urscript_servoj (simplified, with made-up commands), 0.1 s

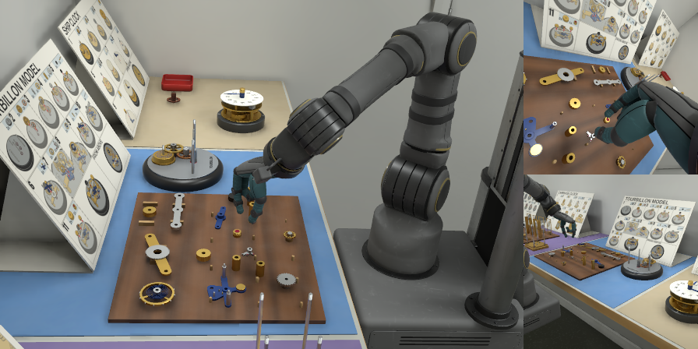R joints -51 -9 -11 118 -41 75 110, 373 117 964, 7 4 -100, 57 -82 1, 10, tips 13 23 104, 13 56 106, 5 36 62. Torso joints 435. Base. Camera 426 936 1477, -8 -88 -47, -100 6 6
servoj([-0.8967, -0.1616, -0.1941, 2.0646, -0.7150, 1.3103, 1.9213])
rq_move(222)
set_thumb([0.013, 0.023, 0.104])
set_index([0.013, 0.056, 0.106])
set_middle([0.005, 0.036, 0.062])
set_torso([0.435])
set_base([0.000, 0.000, 0.0000])

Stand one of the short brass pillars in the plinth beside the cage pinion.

servoj([-0.9340, -0.0911, -0.1201, 2.1160, -0.6734, 1.3124, 2.1281])
set_index([0.013, 0.055, 0.106])
set_middle([0.005, 0.037, 0.062])
